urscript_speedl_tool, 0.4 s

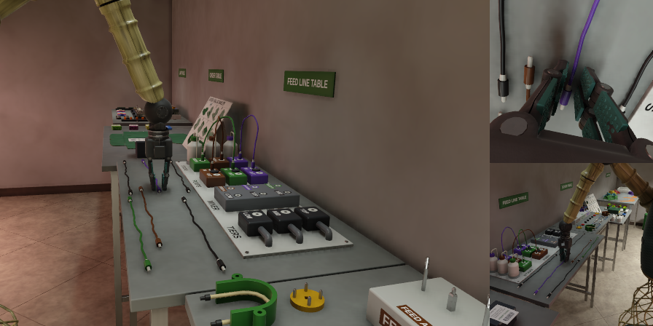R -261 356 1240, 0 100 0, 96 0 27, 20. Camera 378, 1 22 98, 100 -4 0

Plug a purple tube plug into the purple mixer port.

speedl(in_tool([0.000, -0.001, 0.009, 0.00, 0.00, 0.00]), a=5)
rq_move(208)
